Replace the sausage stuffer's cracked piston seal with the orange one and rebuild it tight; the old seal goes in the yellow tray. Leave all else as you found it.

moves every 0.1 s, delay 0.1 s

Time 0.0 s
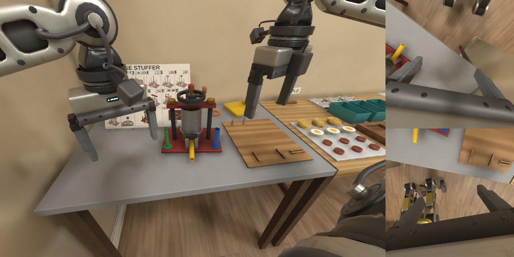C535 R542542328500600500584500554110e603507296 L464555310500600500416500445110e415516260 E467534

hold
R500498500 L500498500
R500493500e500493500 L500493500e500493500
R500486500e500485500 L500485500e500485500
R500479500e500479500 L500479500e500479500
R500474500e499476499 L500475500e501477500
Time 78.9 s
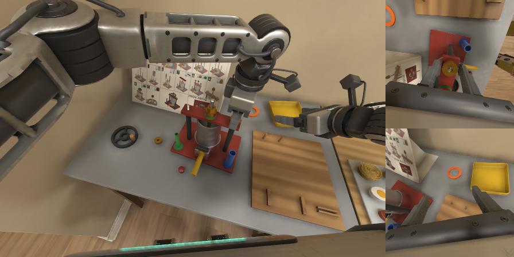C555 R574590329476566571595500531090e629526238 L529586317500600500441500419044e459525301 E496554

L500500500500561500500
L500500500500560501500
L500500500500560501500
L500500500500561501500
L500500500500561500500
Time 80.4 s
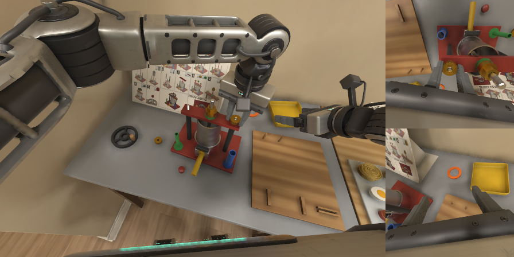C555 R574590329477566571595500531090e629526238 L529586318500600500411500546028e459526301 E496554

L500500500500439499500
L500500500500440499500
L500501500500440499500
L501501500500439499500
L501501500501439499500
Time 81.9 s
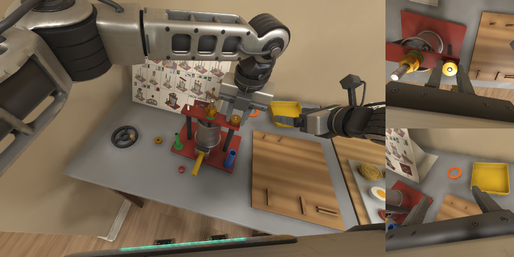C555 R574590329477566571595500531090e629526238 L529586317500600500596500473028e459523301 E496554

L500501501500439500500
L500501501500439499500
L500501501501440499500
L500501501500440500500
L500501501500452500500
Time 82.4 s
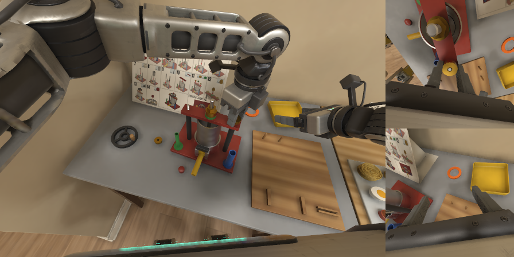C555 R574590329476566571595500531090e629526238 L529585317500600500567500575028e459522301 E496554

L500501501501476500500
hold
hold
L500501501500500500516
hold
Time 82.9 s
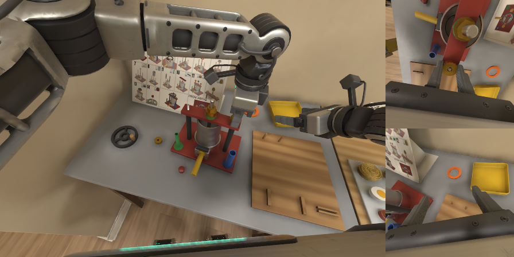C555 R574590329477566571595500531090e629526238 L529585317500600500529500596028e460521301 E496554

hold
hold
L500500499501505500500
L500500500500525500500
L500500500500547500500
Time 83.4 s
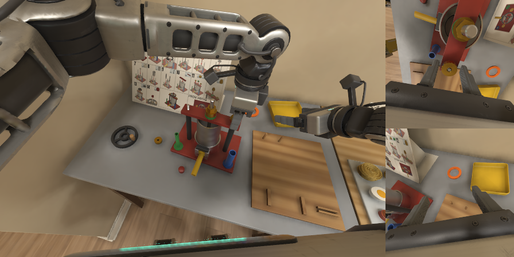C555 R574590329476566571595500531090e629526238 L529586317500600500531500595044e460521300 E496554

L500500500500558500500
L500500500500560500500
L500500500500561500500
L500500500500561501500
L500500500500560501500
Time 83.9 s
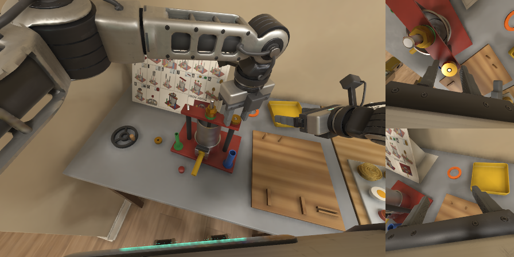C555 R574590329477566571595500531090e629526238 L529586317500600500599500514044e459523301 E496554

L500500500500560500500
L500500500500561500500
L500500500500561500500
L500500500500560500500
L500500500500560501500
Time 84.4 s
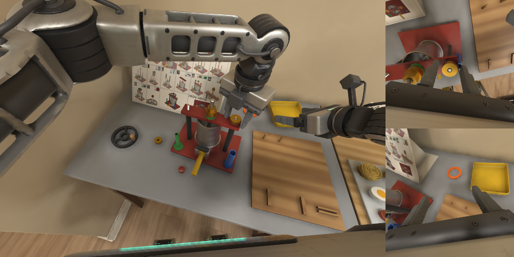C555 R574590329477566571595500531090e629526238 L529586317500600500556500417044e459524301 E496554

L500500500500560501500
L500500500500561500500
L500500500500561500500
L500500500500560500500
L500500500500560500500
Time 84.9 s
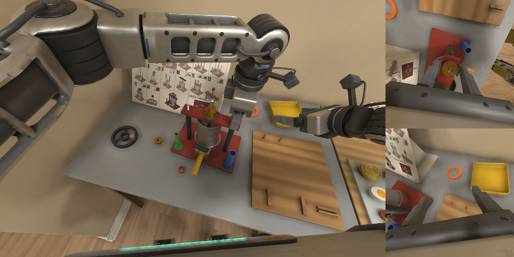C555 R574590329476566571595500531090e629526238 L529586318500600500460500408044e459525301 E496554

L500500500500561501500
L500500500500561501500
L500500500500560500500
L500500500500560500500
L500500500500560501500
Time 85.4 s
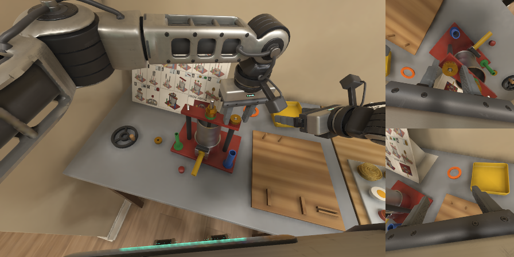C555 R574590329476566571595500531090e629526238 L529586318500600500400500495044e458526301 E496554

L500500500500560501500
L500500500500557501460
L500500500500536500460
L500500500500513500460
L500500500500502500490
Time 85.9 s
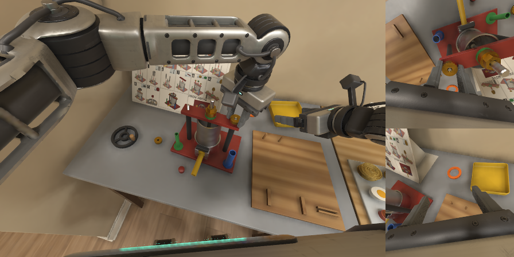C555 R574590329477566571595500531090e629526238 L529586317500600500440500580028e459527301 E496554

L500500500500496500490
L500500500500475500490
L500500500500453500500
L500500500500442499500
L500500500500440499500
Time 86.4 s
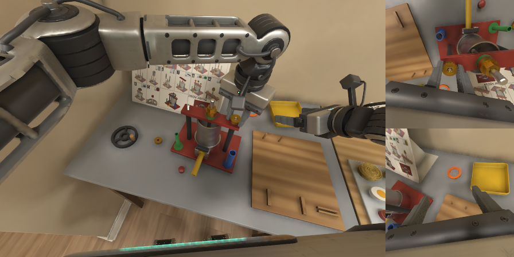C555 R574590329477566571595500531090e629526238 L529586317500600500417500556028e459526301 E496554

L500500500500439499500
L500501500500439499500
L500501500500439499500
L500501500500440499500
L501501500500440499500
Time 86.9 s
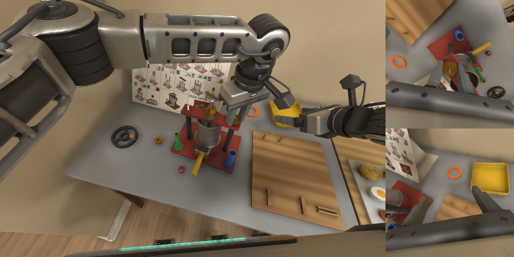C555 R574590329477566571595500531090e629526238 L529586318500600500420500440028e459525301 E496554

L501501500500439499500
L501501500500439499500
L501501500501440499500
L501501500501440499500
L501501501501439499500
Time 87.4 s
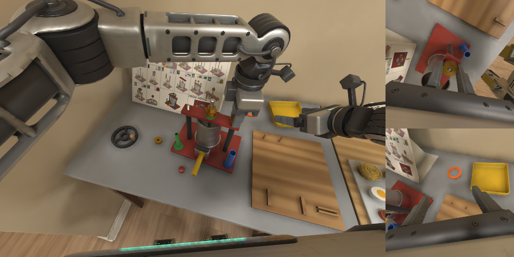C555 R574590329477566571595500531090e629526238 L529586317500600500507500400028e459525301 E496554

L501501501501439499500
L501501501501440499500
L501501501501440500500
L500501501500439500500
L500501501500439499500
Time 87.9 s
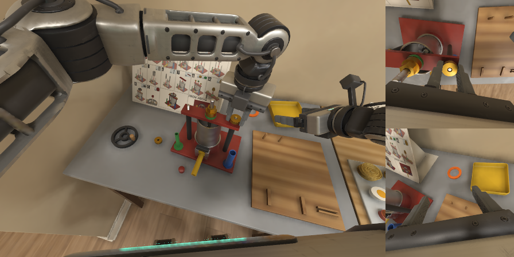C555 R574590329477566571595500531090e629526238 L529586317500600500593500462028e459524301 E496554

L500501501501439500500
L500501501501440500500
L500501501500440499500
L500501501500439499500
L500501501501443499500
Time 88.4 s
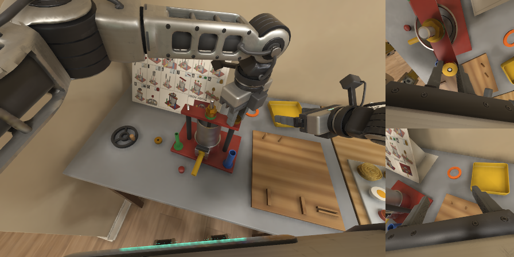C555 R574590329476566571595500531090e629526238 L529585317500600500567500575028e459522301 E496554

L500501501501464500500
hold
L500501501500498500500
hold
hold
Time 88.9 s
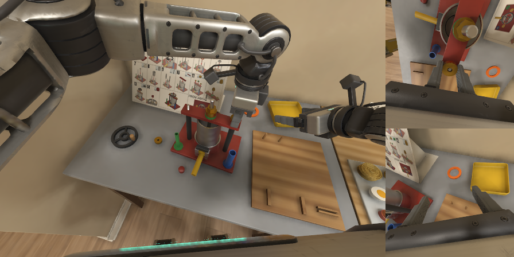C555 R574590329477566571595500531090e629526238 L529585317500600500529500596028e460521301 E496554

L500501501500500500516
hold
L500501500
hold
L500500499501505500500
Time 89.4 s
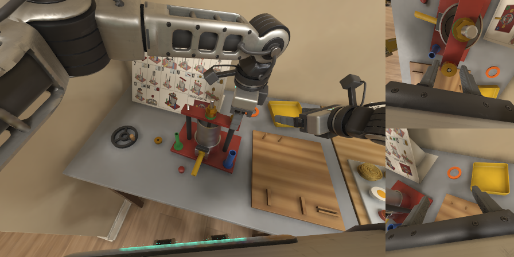C555 R574590329476566571595500531090e629526238 L529586317500600500529500596044e460521300 E496554

L500500500500525500500
L500500501500547500500
L500500501500558500500
L500500500500560500500
L500500499500561500500
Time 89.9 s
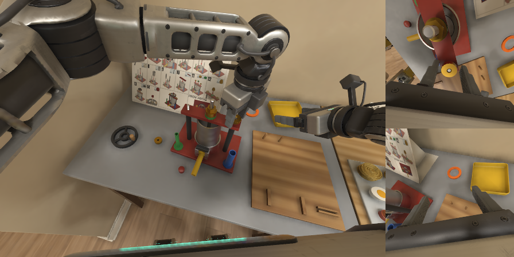C555 R574590329477566571595500531090e629526238 L529586318500600500583500556044e459522301 E496554

L500500500500561501500
L500500500500560501500
L501500500500560500500
L500500500500561500500
L500500500500561500500
